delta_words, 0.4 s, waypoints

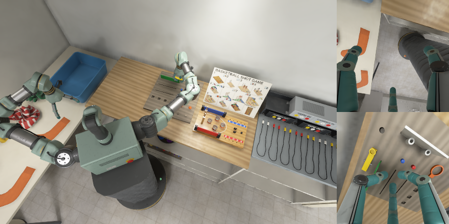R 90 1151 943, 1 100 1, -35 1 -94, 26, tips 0 -21 146, 18 10 146, -18 10 146. L -645 949 574, 0 100 0, 92 0 38, 142, tips 0 82 147, 71 -41 147, -71 -41 147. Base. Camera 1277, 0 87 49, 100 0 0

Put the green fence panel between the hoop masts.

R left 71 down 14 away 72 tipaway 2 tipright 2 open 1t500500500i500501500m500500500 L right 0 tipaway 0 B500500500
